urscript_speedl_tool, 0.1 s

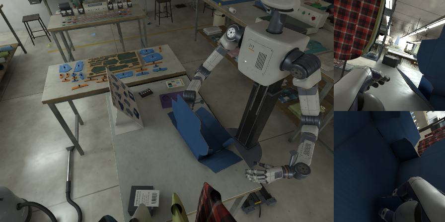R 90 986 806, -35 93 -11, 32 0 -95, 0, tips 23 43 123, 19 54 125, 5 46 121, -12 45 119, -27 49 109. L 411 951 510, -73 43 53, 67 36 65, 96, tips 15 10 124, 21 -102 125, 4 -103 125, -13 -104 122, -27 -100 105. Base. Camera 1799, -3 71 70, 100 4 0

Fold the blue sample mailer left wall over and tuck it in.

speedl(in_tool([-0.004, 0.012, 0.000, 0.00, 0.00, 0.00]), a=5) # right
rq_move(255) # right
set_thumb([0.000, 0.000, 0.000]) # right
set_index([0.000, 0.000, 0.000]) # right
set_middle([0.000, 0.000, 0.000]) # right
set_ring([0.000, 0.000, 0.000]) # right
set_little([0.000, 0.000, 0.000]) # right
speedl(in_tool([0.000, 0.000, 0.000, 0.00, 0.00, 0.00]), a=5) # left
rq_move(0) # left
set_thumb([0.000, 0.000, 0.000]) # left
set_index([0.000, 0.000, 0.000]) # left
set_middle([0.000, 0.000, 0.000]) # left
set_ring([0.000, 0.000, 0.000]) # left
set_little([0.000, 0.000, 0.000]) # left
set_base([-0.008, -0.036, 0.03])
